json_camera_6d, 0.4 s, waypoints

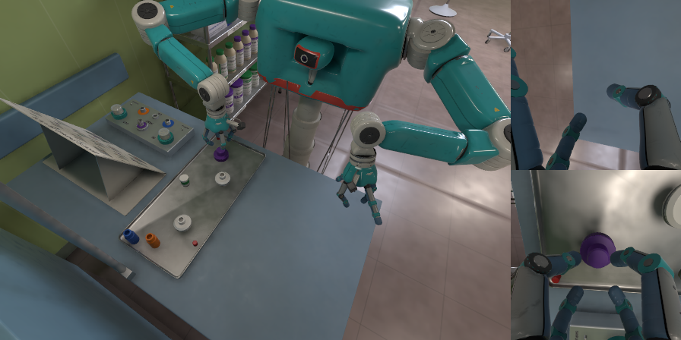R -125 -105 865, -3 59 80, -94 26 -23, 46, tips 0 -30 123, 29 0 123, 0 30 123, -29 0 123. L 277 87 673, 9 85 52, -97 19 -14, 36, tips 0 25 124, 96 0 108, 0 -24 123, -96 0 108. Base. Camera 1578, 3 -59 -81
{"right": {"position": [-0.125, -0.105, 0.865], "rotation": [0.348, 0.760, -0.549, -0.937, 0.265, -0.227], "gripper": 0.046, "thumb": [0.000, -0.030, 0.123], "index": [0.029, 0.000, 0.123], "middle": [0.000, 0.030, 0.123], "ring": [-0.029, 0.000, 0.123]}, "left": {"position": [0.277, 0.087, 0.673], "rotation": [0.216, 0.497, -0.840, -0.972, 0.190, -0.137], "gripper": 0.036, "thumb": [0.000, 0.025, 0.124], "index": [0.096, 0.000, 0.108], "middle": [0.000, -0.024, 0.123], "ring": [-0.096, 0.000, 0.108]}, "base": [0.000, 0.000, 0.000]}

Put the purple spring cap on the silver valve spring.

{"right": {"position": [-0.130, -0.074, 0.902], "rotation": [0.348, 0.760, -0.548, -0.937, 0.265, -0.227], "gripper": 0.046, "thumb": [0.000, -0.030, 0.123], "index": [0.029, 0.000, 0.123], "middle": [0.000, 0.030, 0.123], "ring": [-0.030, 0.000, 0.123]}, "left": {"position": [0.277, 0.088, 0.673], "rotation": [0.216, 0.498, -0.840, -0.972, 0.191, -0.137], "gripper": 0.036, "thumb": [0.000, 0.025, 0.124], "index": [0.096, 0.000, 0.109], "middle": [0.000, -0.025, 0.123], "ring": [-0.096, 0.000, 0.108]}, "base": [-0.001, 0.000, 0.001]}
